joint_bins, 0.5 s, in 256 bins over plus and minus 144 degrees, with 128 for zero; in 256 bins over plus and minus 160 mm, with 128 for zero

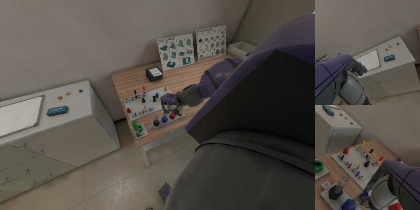R joints 26 98 -56 135 6 -42 92, 324 -341 107, 5 -1 -100, 100 -7 5, 3, tips 16 33 124, 16 57 126, 7 45 62, -10 43 56. L joints 96 60 -38 117 73 -106 44, 447 265 445, 0 0 -100, -100 0 0, 96, tips 15 12 123, 21 -106 124, 4 -106 125, -13 -107 122. Torso joints 496. Base. Head -45 50. Camera 103 -54 577, 45 -45 -77, -71 -71 0

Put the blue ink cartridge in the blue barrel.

129 128 132 126 135 129 122 22 127 118 130 127 139 130 128 128 128 128 128 128 128 128 128 128 128 128 128 255 128 128 128 128 128 128 128 128 128 128 128 128 128 128 128 128 128 128
